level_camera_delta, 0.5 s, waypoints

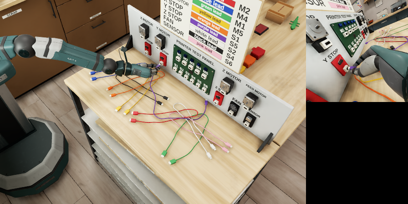R 10 957 973, 68 36 63, 68 -1 -73, 1, tips 15 35 125, 16 56 126, 7 45 63. Base. Camera 1009, -1 78 62, 100 1 0

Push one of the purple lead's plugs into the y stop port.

R502500503500500500499t502515495i502486495m500500500 B500500500
